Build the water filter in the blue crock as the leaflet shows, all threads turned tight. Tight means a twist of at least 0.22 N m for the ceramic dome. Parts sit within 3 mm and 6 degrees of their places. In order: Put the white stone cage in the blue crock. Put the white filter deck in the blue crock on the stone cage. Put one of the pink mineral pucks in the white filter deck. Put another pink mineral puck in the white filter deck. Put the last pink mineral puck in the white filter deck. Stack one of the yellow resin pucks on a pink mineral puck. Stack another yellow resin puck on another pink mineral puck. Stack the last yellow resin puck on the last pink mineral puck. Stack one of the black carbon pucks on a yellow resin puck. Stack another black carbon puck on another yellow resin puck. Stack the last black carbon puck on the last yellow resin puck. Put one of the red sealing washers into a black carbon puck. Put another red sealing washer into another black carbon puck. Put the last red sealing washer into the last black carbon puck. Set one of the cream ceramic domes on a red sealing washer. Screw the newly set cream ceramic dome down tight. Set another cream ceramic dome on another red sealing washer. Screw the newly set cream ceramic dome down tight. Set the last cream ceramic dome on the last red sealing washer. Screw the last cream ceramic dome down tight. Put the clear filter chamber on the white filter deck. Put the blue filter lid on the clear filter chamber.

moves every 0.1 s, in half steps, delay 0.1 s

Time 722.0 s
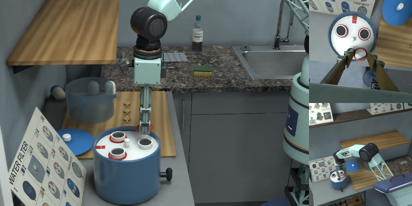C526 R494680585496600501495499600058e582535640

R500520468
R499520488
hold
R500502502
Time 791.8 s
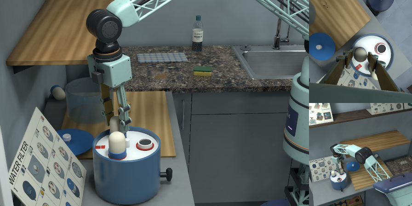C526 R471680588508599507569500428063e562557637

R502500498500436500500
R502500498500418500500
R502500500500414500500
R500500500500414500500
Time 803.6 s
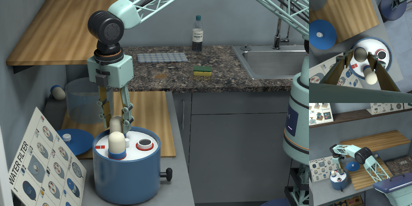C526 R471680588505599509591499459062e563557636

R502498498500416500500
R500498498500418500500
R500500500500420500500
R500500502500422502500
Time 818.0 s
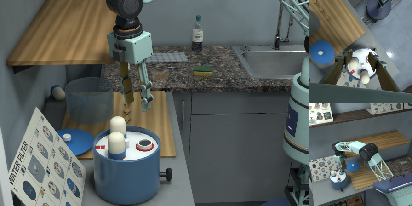C526 R490663598511599509573498432068e575538643

R560488612495504480506
R536496623487506479500
R517502627481508481513
R504506623475508484500
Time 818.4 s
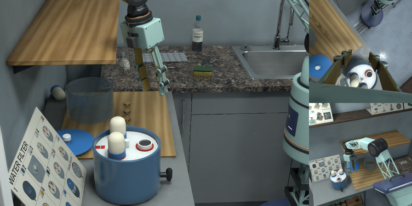C526 R501660619520598504571488431073e581526659

R496510612469506488507
R491512606466506492500
R487514601466510498500
R483514597466512502507
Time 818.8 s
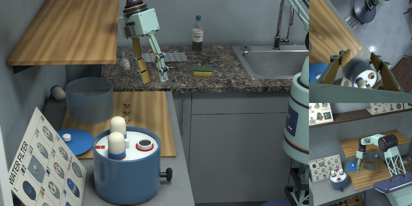C526 R501662644527594481566467433088e578523681

R479514599466512506500
R475520599465514510500
R475522601465518514505
R473524602467522518500
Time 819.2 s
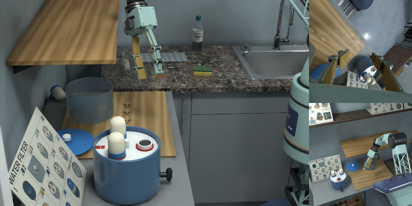C526 R496667668519585450561450438098e575524704

R469526606468524522503
R462532610470530528500
R458538613472534532500
R454540615478538535500
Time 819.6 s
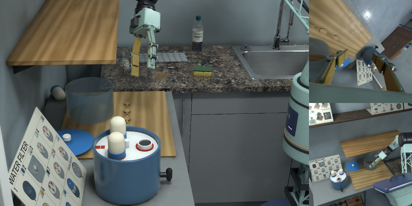C526 R488673691493571430559446440103e574527727

R450544613486540535500
R446546609494542534500
R443548604500544532500
R441550596508542531500
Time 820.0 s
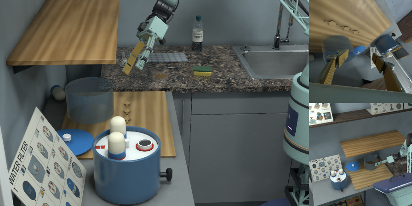C526 R478681713461558428554452431103e572535748

R440552590514542527500
R432554586520540523500
R426558581527538520500
R417560572529534518500
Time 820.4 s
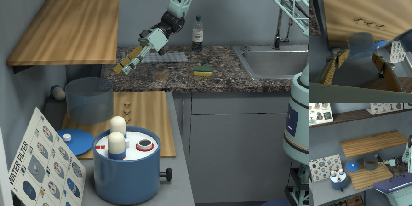C526 R463694737430551450539470413103e568543757

R410562562527528514500
R400562553523522512500
R395560541521518511500
R390558524515512513500
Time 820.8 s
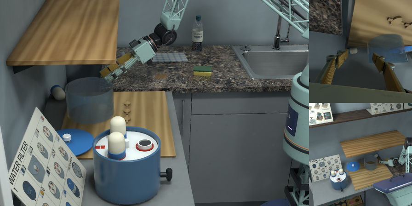C526 R443708751418550470527488405103e557556757

R387554510511508513500
R396544499507504513500
R409532488505502512500
R423524483505502510500
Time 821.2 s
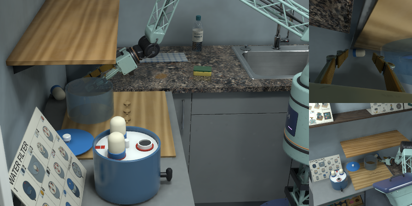C526 R420719754414545475527496404103e544574756

R439518482503500510500
R457508481
R471506484502502504500
R483500487
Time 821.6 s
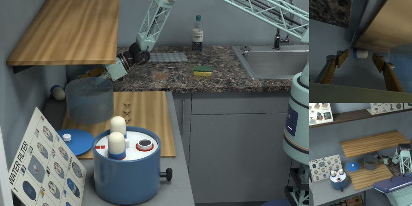C526 R408723752412541475527499404103e538585754

hold
hold
hold
hold
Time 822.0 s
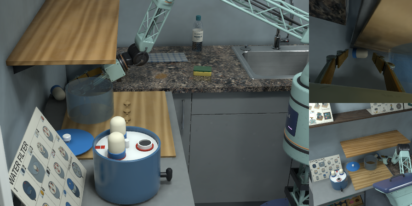C526 R407723751412541476527500404103e537586752

hold
R486504501
R472506500
R466510494
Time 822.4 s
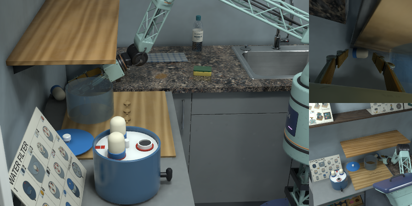C526 R405723751412541476527500404103e537587752

R467510486
R461510483
R457512483
R459512487
